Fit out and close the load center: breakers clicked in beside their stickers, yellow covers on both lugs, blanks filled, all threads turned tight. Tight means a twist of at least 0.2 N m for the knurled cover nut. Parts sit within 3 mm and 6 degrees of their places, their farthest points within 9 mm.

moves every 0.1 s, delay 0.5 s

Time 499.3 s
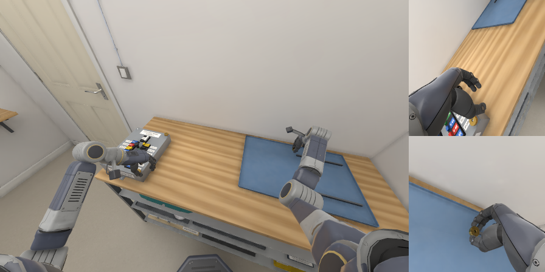C544 R634645378500600500554500584017t514531624i524564626m506562625r490542557l478542551e579612292 L437635331500600500425500433035t515478625i524428625m506428625r490459565l479461559e401619249 E497543

R507500478500483501500
R504500487500490500500
hold
R499500498499499500500
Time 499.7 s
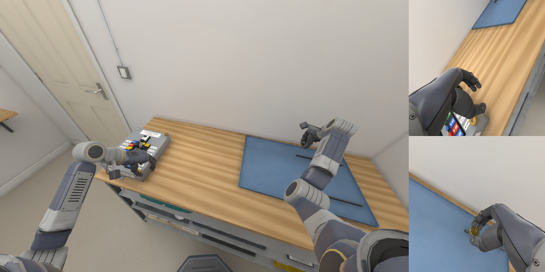C544 R637634368501600501529499596017t514531624i524564626m506562625r490542556l478542551e584612289 L437635331500600500425500433035t515478625i524428625m506428625r490459565l479461559e401619249 E497543

R499499499
R500499499500500500500
R500499499 B501503504
B504510515
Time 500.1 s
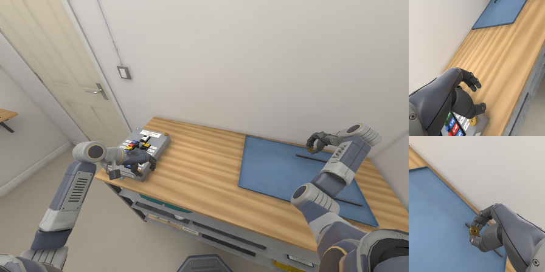C544 R639634362500600501513499599017t514531624i524564626m506562625r490542556l478542551e587612287 L437635331500600500425500433035t515478625i524428625m506428625r490459565l479461559e401619249 E497543

L498500499 B508521530
B512533545
B515542557
B516547565
